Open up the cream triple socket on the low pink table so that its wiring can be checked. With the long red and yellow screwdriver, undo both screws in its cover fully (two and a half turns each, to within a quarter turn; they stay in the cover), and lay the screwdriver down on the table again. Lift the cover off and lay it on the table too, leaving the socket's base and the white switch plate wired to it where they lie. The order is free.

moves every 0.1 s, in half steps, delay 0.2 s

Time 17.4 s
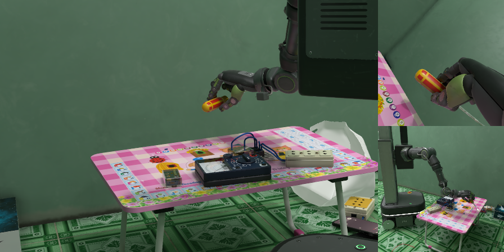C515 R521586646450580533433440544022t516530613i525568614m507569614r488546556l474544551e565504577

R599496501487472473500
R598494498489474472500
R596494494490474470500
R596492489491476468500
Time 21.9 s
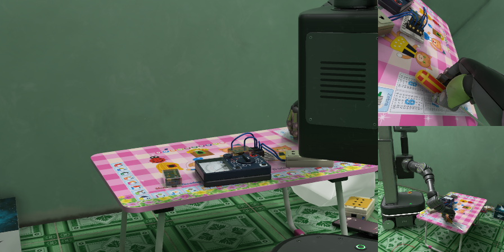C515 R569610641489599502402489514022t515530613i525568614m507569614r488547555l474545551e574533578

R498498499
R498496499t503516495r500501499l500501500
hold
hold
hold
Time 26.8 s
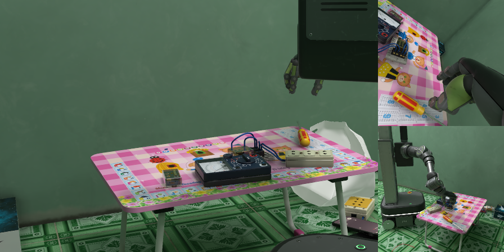C515 R569580641488599502402488515041t516521613i526577614m507579614r488546563l474544558e573503578

R451504529494548525500
R446504532494554528500
R451504533496554529500
R455504531499554529500
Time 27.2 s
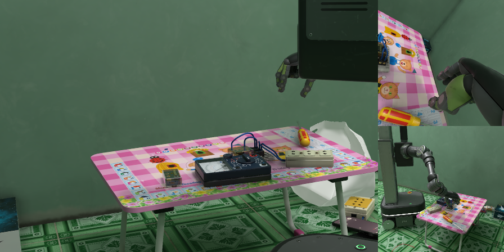C515 R560581647474597503413476542041t516521613i526577614m507579614r488546563l474544558e572502578

R461504533499554529500
R465504531500554527500
R470504530501556526500
R474506528503556527500
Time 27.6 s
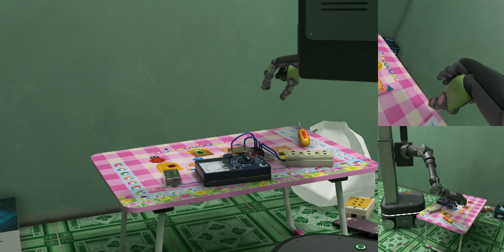C515 R551582654458590514441461571041t516521613i526577614m507579614r488546563l474544558e572499578

R478504526504556525500
R485504524504556525500
R490502520503558522500
R499504514502558521500
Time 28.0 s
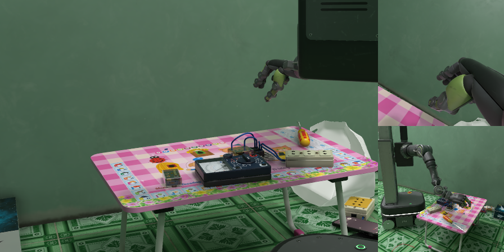C515 R545583660452581533481453586041t516521613i526577614m507579614r488546563l474544558e573499578

R504502511502558521500
R512502504503558520500
R517502498501560518500
R522502491500560520500
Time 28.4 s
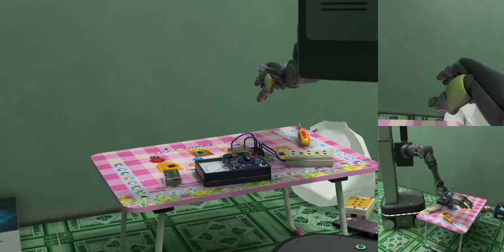C515 R546584664457573553524452585041t516521613i526577614m507579614r488546563l474544558e570500578

R526502485500560520500
R531502475498560519500
R533502469498558519500
R534500461497558520500
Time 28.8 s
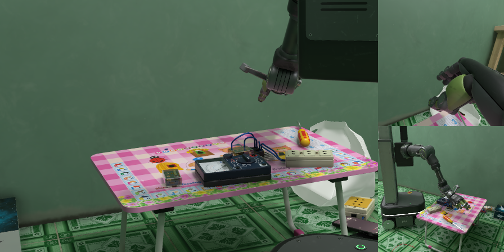C515 R551585662473568568562458566041t516521613i526577614m507579614r488546563l474544558e566501578

R537500453497560520500
R538500446499560522500
R538500439500560520500
R539500431502558521500
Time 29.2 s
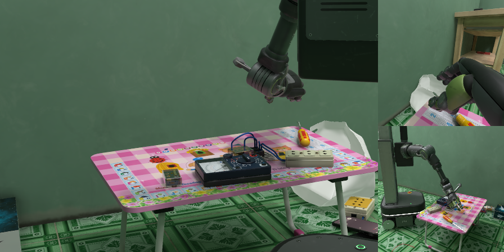C515 R558585654493568573589470536041t516521613i526577614m507579614r488546563l474544558e567501578

R535498429502556521500
R529498437502548517500
R522498454502536511500
R513498475502520507500
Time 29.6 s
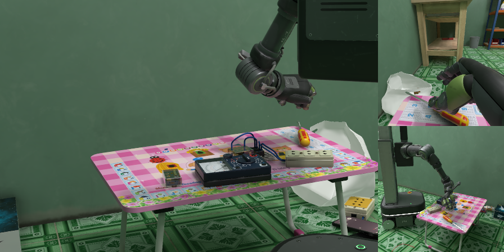C515 R565586640512568572599484498041t516521613i526577614m507579614r488546563l474544558e570500578

hold
hold
R500498500500500500500
R500498500
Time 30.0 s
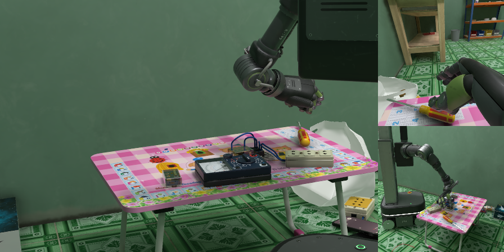C515 R568586635518568571598488486041t516521613i526577614m507579614r488546563l474544558e571500578

R500504500
R500518500500498500500
R501538498500496500500
R502556497500492500500
R504566498500492500500
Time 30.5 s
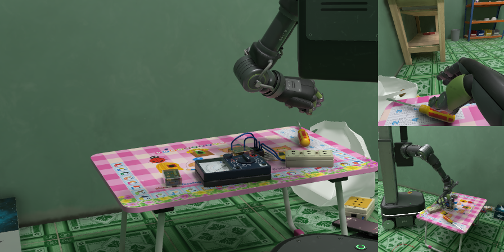C515 R568589635518568571598488487041t516521613i526577614m507579614r488546563l474544558e569502578

R501568498
R501560498
R500548497
R500530497
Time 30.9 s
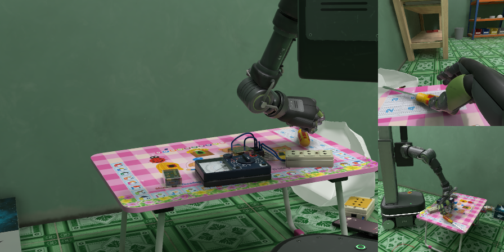C515 R568602635515568572599488491041t516521613i526577614m507579614r488546563l474544558e561512577

R500512497500498500500
hold
hold
R500498500
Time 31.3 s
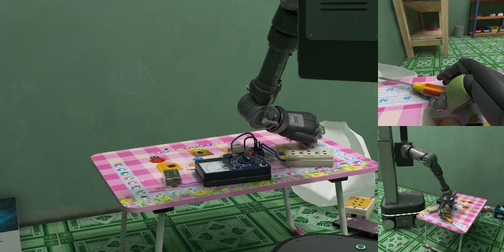C515 R568608635515568572599488491041t516521613i526577614m507579614r488546563l474544558e559515576

R500502500
R500506500
R500506500
R500506500
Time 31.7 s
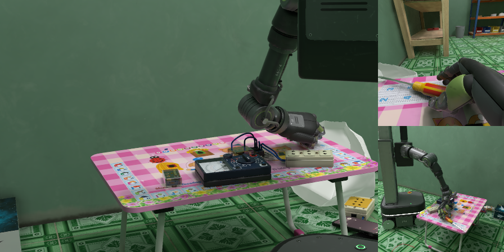C515 R568609635514568572599488491041t516521613i526577614m507579614r488546563l474544558e559516576

R498508499
R500508497
R501508498
R500496500t499500500
